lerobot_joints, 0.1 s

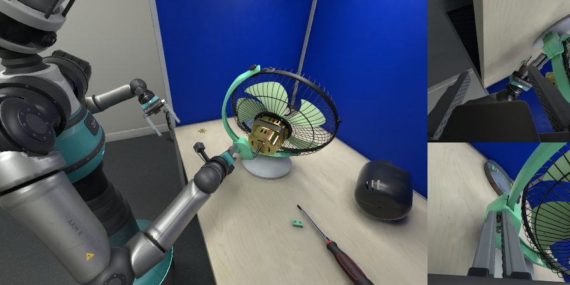R joints 14 28 -31 105 -116 28 -78, 477 8 77, 63 75 -22, 64 -33 70, 6. L joints -34 40 33 131 -81 73 -86, 273 200 98, 39 -75 -53, 89 17 42, 80. Torso joints 157. Camera 256 -515 507, 22 78 -58, 95 -30 -3
{"right_j1.pos": 13.9, "right_j2.pos": 28.5, "right_j3.pos": -31.2, "right_j4.pos": 105.4, "right_j5.pos": -116.2, "right_j6.pos": 28.2, "right_j7.pos": -77.8, "right_grip.pos": 8, "left_j1.pos": -33.8, "left_j2.pos": 39.9, "left_j3.pos": 33.2, "left_j4.pos": 131.3, "left_j5.pos": -81.1, "left_j6.pos": 72.7, "left_j7.pos": -85.6, "left_grip.pos": 100, "t1.pos": 156.7}

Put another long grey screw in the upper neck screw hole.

{"right_j1.pos": 14.0, "right_j2.pos": 28.3, "right_j3.pos": -31.3, "right_j4.pos": 105.3, "right_j5.pos": -116.3, "right_j6.pos": 28.2, "right_j7.pos": -77.8, "right_grip.pos": 27, "left_j1.pos": -33.8, "left_j2.pos": 39.9, "left_j3.pos": 33.2, "left_j4.pos": 131.3, "left_j5.pos": -81.1, "left_j6.pos": 72.7, "left_j7.pos": -85.6, "left_grip.pos": 100, "t1.pos": 156.7}
